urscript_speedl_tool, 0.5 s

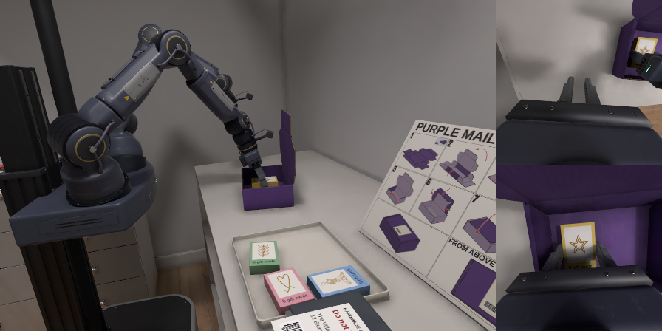R 27 346 1009, 34 94 1, 3 0 -100, 60. L -53 221 1206, 21 98 0, 3 0 -100, 20. Base. Camera 387, -2 28 96, 100 8 0

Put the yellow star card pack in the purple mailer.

speedl(in_tool([-0.010, 0.001, 0.026, 0.00, 0.00, 0.00]), a=5) # right
rq_move(88) # right
speedl(in_tool([0.000, 0.000, 0.000, 0.00, 0.00, 0.00]), a=5) # left
rq_move(208) # left
set_base([0.000, 0.000, 0.000])
